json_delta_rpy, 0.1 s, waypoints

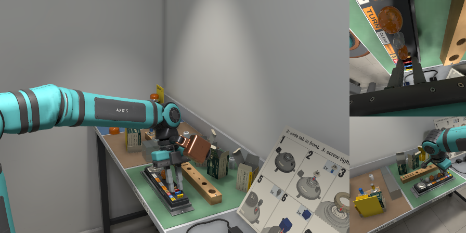R 524 171 51, 8 -40 -91, 98 20 0, 18. Camera 287 -698 636, 24 90 -36, 97 -25 2

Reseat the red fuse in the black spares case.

{"arm": {"position": {"x": 0.0, "y": 0.0, "z": 12.0}, "rotation": {"roll": -1.8, "pitch": -0.8, "yaw": 0.0}, "grip": 0.13}}
